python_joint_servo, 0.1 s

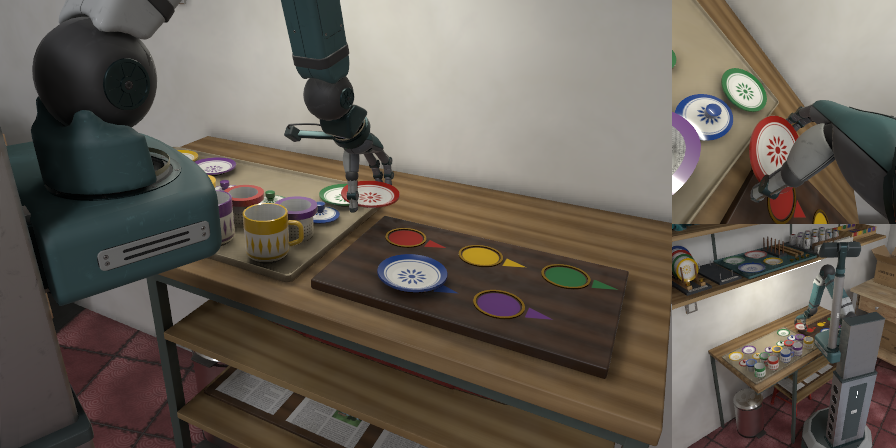R joints -13 37 128 -24 -13, 529 116 78, 9 -12 -99, 92 40 3, 96, tips 17 -11 123, 22 106 122, 3 106 123. Torso joints 734. Base. Camera -105 -607 484, 55 71 -44, 79 -61 0
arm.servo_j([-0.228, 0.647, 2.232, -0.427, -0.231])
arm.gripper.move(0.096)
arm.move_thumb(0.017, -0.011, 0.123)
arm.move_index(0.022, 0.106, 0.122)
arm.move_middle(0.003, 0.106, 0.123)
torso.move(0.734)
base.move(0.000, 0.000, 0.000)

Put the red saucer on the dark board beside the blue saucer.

arm.servo_j([-0.118, 0.671, 2.239, -0.461, -0.243])
arm.gripper.move(0.088)
arm.move_thumb(0.017, -0.003, 0.125)
arm.move_index(0.022, 0.101, 0.124)
arm.move_middle(0.004, 0.100, 0.124)
